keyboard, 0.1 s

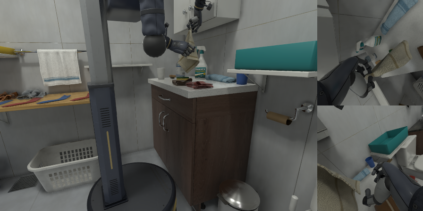R 187 -61 1034, 55 47 69, 78 0 -63, 29, tips 16 16 107, 16 77 108, 7 43 74, -10 41 66, -22 39 60. L 208 -211 1155, -70 65 31, -66 -40 -64, 0, tips 18 -38 107, 22 -53 107, 6 -45 63, -10 -43 56, -22 -42 51. Base. Camera 1000, -1 26 97, 100 3 0

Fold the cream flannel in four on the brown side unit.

R> w2 x1 L> a1
